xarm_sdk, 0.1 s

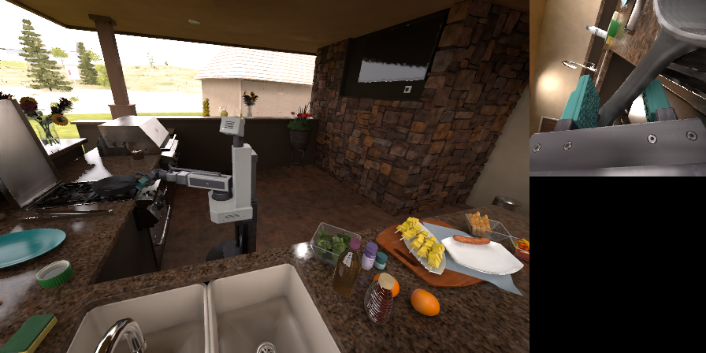R 595 -89 968, 41 91 0, 50 -22 -84, 47. Base. Camera 167 1333 1592, -29 -87 -40, -95 30 4
arm.set_servo_cartesian([594.5, -88.9, 968.4, -89.9, -33.3, -24.4])
arm.set_gripper_position(430)
base.move(0.0, 0.0, 0.0)

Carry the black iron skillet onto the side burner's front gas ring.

arm.set_servo_cartesian([593.4, -88.1, 966.5, -89.9, -27.6, -24.4])
arm.set_gripper_position(506)
base.move(-0.1, 0.0, 0.0)
